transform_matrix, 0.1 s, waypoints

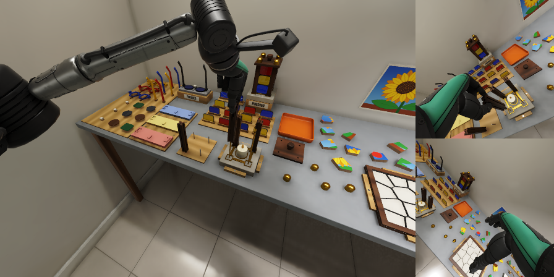R 408 -364 418, 1 0 -100, 100 -1 1, 96, tips 15 -12 123, 21 106 124, 4 106 125, -13 107 122, -28 104 102. L 538 6 231, 1 -1 -100, -97 26 -1, 4, tips 15 -33 124, 16 -60 125, 6 -45 62, -10 -43 55, -22 -42 51. Base. Head 9 33. Camera 161 14 461, 72 13 -68, 15 -99 -3
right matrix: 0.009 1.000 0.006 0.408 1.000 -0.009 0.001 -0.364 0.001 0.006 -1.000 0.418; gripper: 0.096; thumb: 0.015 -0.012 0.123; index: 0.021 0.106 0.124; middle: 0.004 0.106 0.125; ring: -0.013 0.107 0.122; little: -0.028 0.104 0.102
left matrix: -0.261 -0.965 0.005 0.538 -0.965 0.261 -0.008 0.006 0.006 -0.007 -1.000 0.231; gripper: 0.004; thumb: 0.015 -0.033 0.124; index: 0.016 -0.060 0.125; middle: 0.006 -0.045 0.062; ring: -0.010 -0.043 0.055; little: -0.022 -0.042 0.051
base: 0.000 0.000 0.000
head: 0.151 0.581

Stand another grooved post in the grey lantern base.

right matrix: 0.000 1.000 -0.001 0.408 1.000 0.000 0.000 -0.364 0.000 -0.001 -1.000 0.417
left matrix: -0.288 -0.957 -0.021 0.538 -0.957 0.287 0.038 0.006 -0.030 0.031 -0.999 0.205; gripper: 0.000; thumb: 0.017 -0.052 0.117; index: 0.019 -0.041 0.118; ring: -0.010 -0.044 0.055
base: 0.000 0.000 0.001
